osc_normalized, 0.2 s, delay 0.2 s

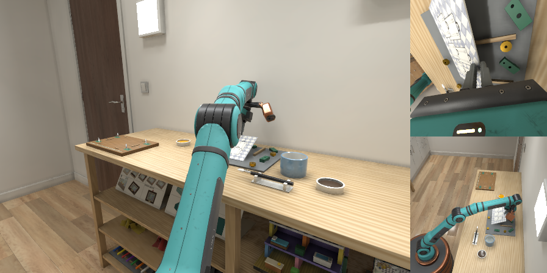R 779 531 927, -34 -10 -94, 90 27 -35, 10. Base. Camera -1 -245 1180, 58 78 -23, 80 -60 -2

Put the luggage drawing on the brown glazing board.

[-0.030, -0.012, 0.049, 0.002, -0.014, 0.000, 1.00, 0.000, 0.000, 0.000]
